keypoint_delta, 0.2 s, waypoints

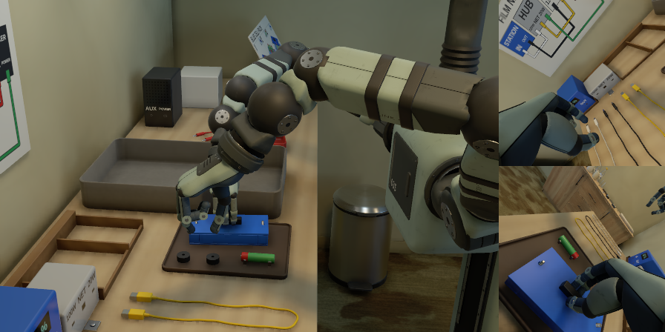R -35 581 1053, 1 100 0, -2 0 -100, 10, tips 13 26 105, 20 49 106, 5 48 106, -9 33 56. L -62 409 716, 0 100 0, 100 0 5, 11, tips 13 -23 104, 13 -56 105, 5 -37 62, -8 -34 56. Base. Camera 630, 0 40 92, 100 -1 0

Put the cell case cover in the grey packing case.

R500500500500501491500501510t502518494i498492497m500497497r500500497 L500500500504500500495500500t500500500i500499501m500500500r501500500 B500500500
